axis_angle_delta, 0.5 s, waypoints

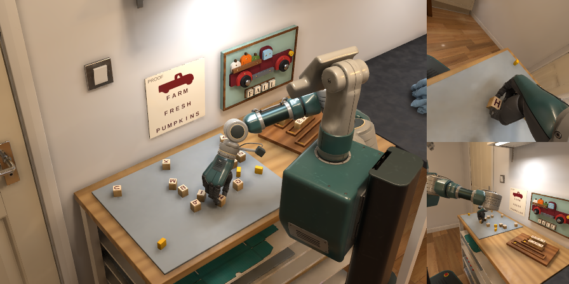R 435 -102 36, 0 0 -100, -5 100 0, 12, tips 15 27 124, 15 64 125, 6 44 73, -10 40 65, -21 39 59. Base. Camera -325 937 1220, 48 -64 -60, -80 -61 0

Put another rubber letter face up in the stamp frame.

position: 0.1 -2.3 4.8; rotation: -0.02 -0.02 -1.00 4.8; gripper: 0.0; thumb: 0.1 1.5 -0.4; index: 0.2 -1.3 -0.4; middle: 0.0 0.0 -0.6; ring: 0.0 0.0 -0.5; little: 0.1 0.1 -0.5
base: 0.0 0.0 0.0
